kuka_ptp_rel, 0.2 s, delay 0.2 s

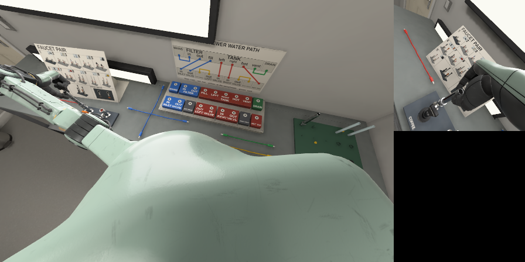R joints -41 62 46 -29 -80 42, 751 474 1092, 5 -4 -100, 100 -6 5, 7, tips 21 39 149, 21 76 150, 8 54 83, -13 51 75. Torso joints 684. Base. Camera 86 -20 1641, 38 -14 -91, -34 -94 0

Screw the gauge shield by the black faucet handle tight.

PTP_REL {A1 -0.02, A2 0.03, A3 -0.08, A4 -0.02, A5 0.03, A6 0.03}
GRIP(0.0)
SET_thumb({thumb_x -7.3, thumb_y 5.8, thumb_z 0.0})
SET_index({index_x 7.1, index_y -5.4, index_z 0.1})
